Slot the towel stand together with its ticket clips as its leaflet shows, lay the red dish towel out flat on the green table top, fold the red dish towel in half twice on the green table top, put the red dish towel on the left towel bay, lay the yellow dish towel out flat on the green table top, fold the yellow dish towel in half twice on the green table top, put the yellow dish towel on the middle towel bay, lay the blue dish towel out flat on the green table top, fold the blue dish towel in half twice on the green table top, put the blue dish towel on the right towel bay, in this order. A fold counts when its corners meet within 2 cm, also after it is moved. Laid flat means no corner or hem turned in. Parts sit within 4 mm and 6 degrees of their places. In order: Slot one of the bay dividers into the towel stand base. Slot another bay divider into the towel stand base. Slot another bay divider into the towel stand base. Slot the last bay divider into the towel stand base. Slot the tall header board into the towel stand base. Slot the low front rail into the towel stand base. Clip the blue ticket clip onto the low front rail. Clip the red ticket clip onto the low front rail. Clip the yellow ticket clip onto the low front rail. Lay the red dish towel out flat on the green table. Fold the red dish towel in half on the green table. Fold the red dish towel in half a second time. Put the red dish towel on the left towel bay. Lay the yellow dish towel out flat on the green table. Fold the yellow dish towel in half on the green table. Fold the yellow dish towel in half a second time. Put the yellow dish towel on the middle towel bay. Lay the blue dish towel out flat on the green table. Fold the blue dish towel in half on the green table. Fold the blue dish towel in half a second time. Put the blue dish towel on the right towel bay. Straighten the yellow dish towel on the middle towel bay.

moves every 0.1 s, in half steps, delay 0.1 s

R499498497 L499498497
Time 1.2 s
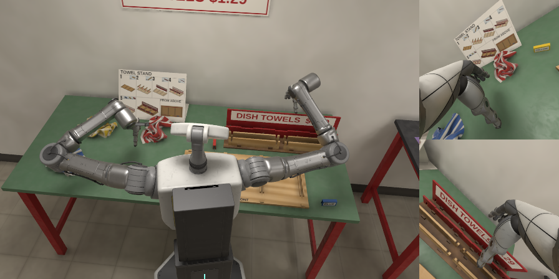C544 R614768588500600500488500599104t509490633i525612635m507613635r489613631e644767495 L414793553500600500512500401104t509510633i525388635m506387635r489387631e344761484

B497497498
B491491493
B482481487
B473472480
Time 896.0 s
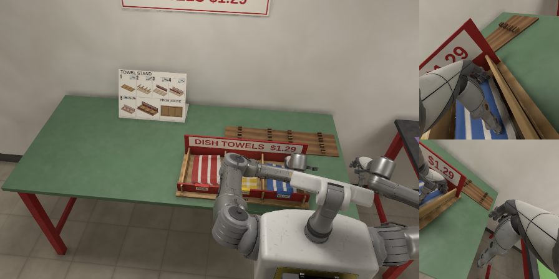C544 R674792486501600505511495599104t509490633i525612635m507613635r488613632e731745391 L616834525500600499490499401104t508518630i525393636m507393635r489392631e530762472

hold
L498502496
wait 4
L498498499
L498494499
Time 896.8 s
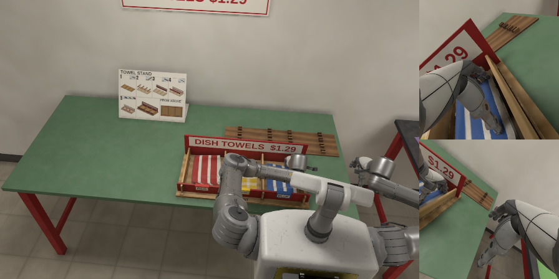C544 R674792486501600505511495599104t509490633i525612635m507613635r488613632e731745392 L616834525500600499490499400104t508518630i525393636m507393635r489392631e530762471

L497486498497502501500
L498478496
L498470496
L495464493
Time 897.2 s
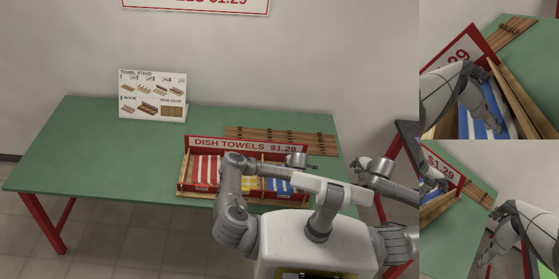C544 R674792487501600505511495599104t509490633i525612635m507613635r488613632e731745392 L616831525500600498489498401104t508518630i525393636m507393635r489392631e529761472

L489452487499500502500
L485442478e481466512
L479438472e472464512
L473442471e469468510
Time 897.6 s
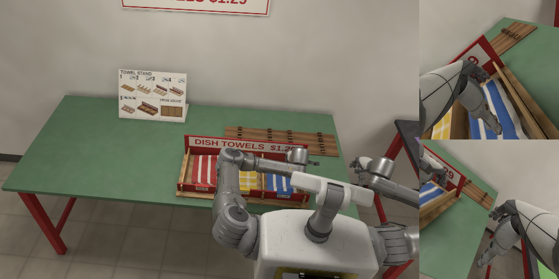C544 R674792487501600505511495599104t509490633i525612635m507613635r488613632e731745391 L614821522499600498489498401104t508518630i525393636m507393635r489392631e526756474

L474454476
L480470482
L490486490
hold
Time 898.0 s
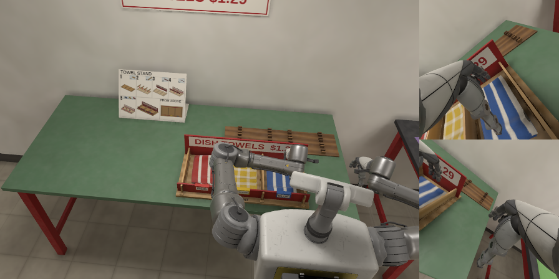C544 R674792486501600505511495599104t509490633i525612635m507613635r488613632e731745391 L609813518499600498489498401104t508518630i525393636m507393635r489392631e519751475

hold
hold
hold
L503510502
L510524506
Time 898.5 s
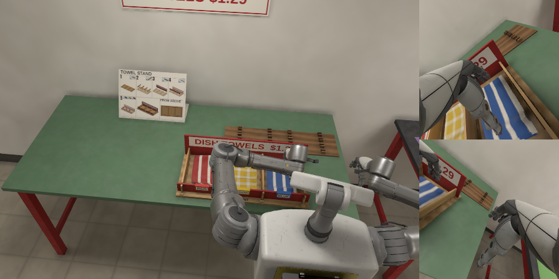C544 R674792487501600505511495599104t509490633i525612635m507613635r488613632e731745391 L609813517499600498489497401104t508518630i525393636m507393635r489392631e519750475

L517538510501500498500
L522546515
L516546512
L509538508
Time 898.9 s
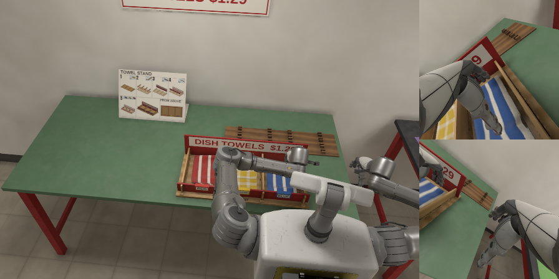C544 R674792487501600505511495599104t509490633i525612635m507613635r488613632e731745391 L613821520499600497489497401104t508518630i525393636m507393635r489392631e524755474

L503530506e519516495
L504526505e516510496
L502520504501498498500
L499514502
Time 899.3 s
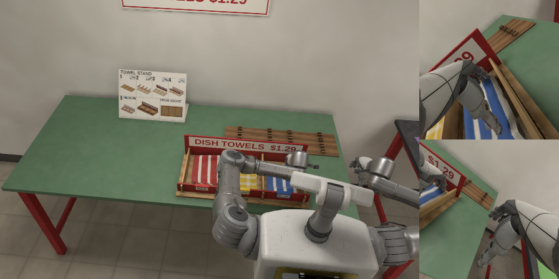C544 R674792487501600505511495599104t509490633i525612635m507613635r488613632e731745392 L615828522500600498489498401104t508518630i525393636m507393635r489392631e527759473

L497510501
L499510502
L499510502
L499508502
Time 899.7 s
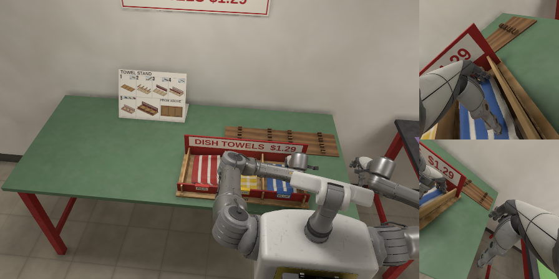C544 R674792487501600505511495599104t509490633i525612635m507613635r488613632e731745391 L615831523500600498490498401104t508518630i525393636m507393635r489392631e528761472

L499506502
L498504503
L497502505
L497502505
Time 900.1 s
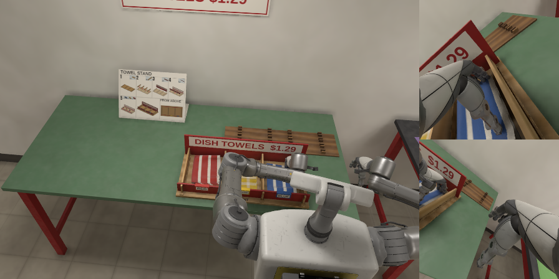C544 R674792487501600505511495599104t509490633i525612635m507613635r488613632e731745391 L616833524500600498490498401104t508518630i525393636m507393635r489392631e529762472

L498502503
L499500502
L499498502
L499498502
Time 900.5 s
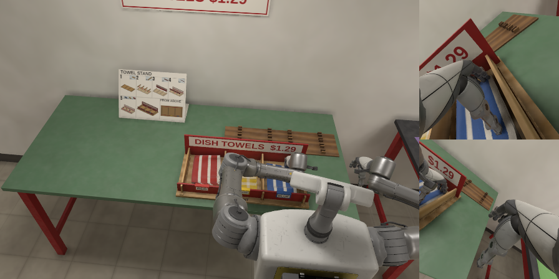C544 R674792486501600505511495599104t509490633i525612635m507613635r488613632e731745391 L615834525500600498490498401104t508518630i525393636m507393635r489392631e530762472

hold
hold
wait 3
L498496499
L498492499
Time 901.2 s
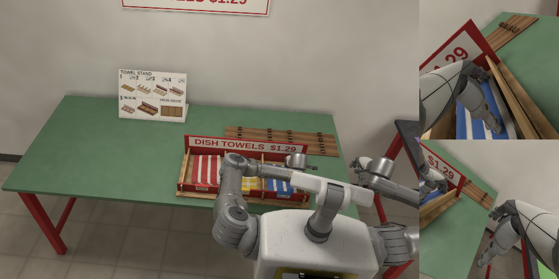C544 R674792487501600505511495599104t509490633i525612635m507613635r488613632e731745391 L616834526500600498490498401104t508518630i525393636m507393635r489392631e530762472

L497484498
L498478496
L497472494
L495464493502502501500
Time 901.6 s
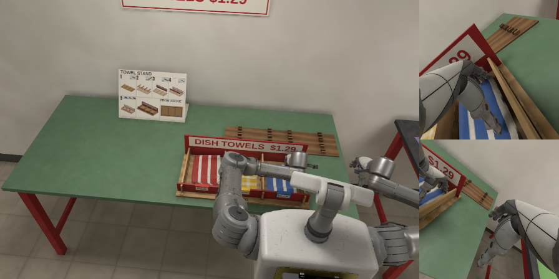C544 R674792487501600505511495599104t509490633i525612635m507613635r488613632e731745391 L616831525500600498490498401104t508518630i525393636m507393636r489392631e529761472

L490452485e487470511
L486442476
L477440471
L471442470
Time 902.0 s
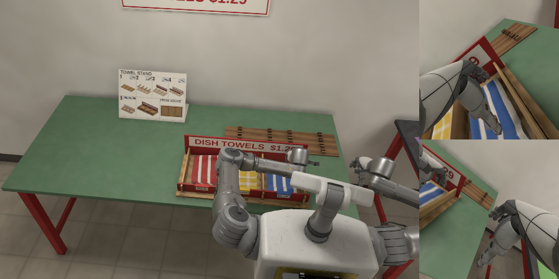C544 R674792487501600505511495599104t509490633i525612635m507613635r488613632e731745391 L614820522500600499489499401104t508519630i525393636m507393636r489392631e525755474

L474456476
L482474483
L490488490
hold
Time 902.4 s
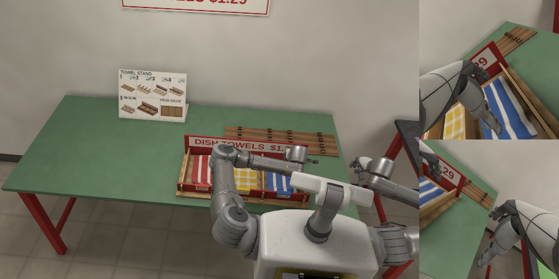C544 R674792486501600505511495599104t509490633i525612635m507613635r488613632e731745391 L609813517500600499489499401104t508519630i525393636m507393636r489392631e519751475

hold
hold
L486498501
L470496504e478492501
L447496509e456488500
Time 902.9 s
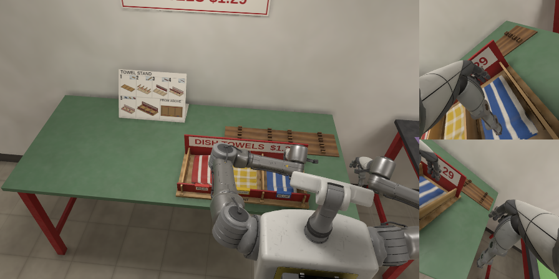C544 R674792487501600505511495599104t509490633i525612635m507613635r488613632e731745391 L608813518500600499489499401104t508519630i525393636m507393636r489392631e517751475

L425494515498498499500
L409496517
L404496519
L401500520e423490486
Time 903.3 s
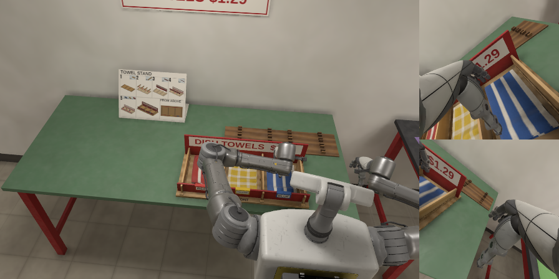C544 R674792487501600505511495599104t509490633i525612635m507613635r488613632e731745391 L594812520500600498490498401104t508519630i525393636m507393636r489392631e504749474

L403506521e425488482
L412518521e437500480
L422530520e449508480
L444538514
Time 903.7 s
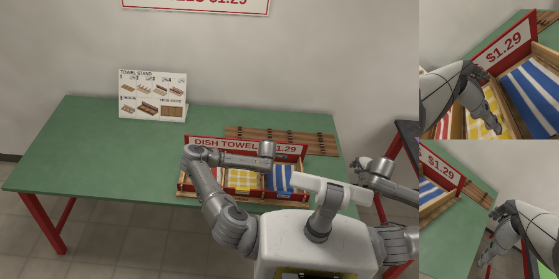C544 R674792486501600505511495599104t509490633i525612635m507613635r488613632e731745391 L574814525500600498490498401104t508519630i525393636m507393636r489392631e487748470

L465544510
L484540504
L495530501
L497518501
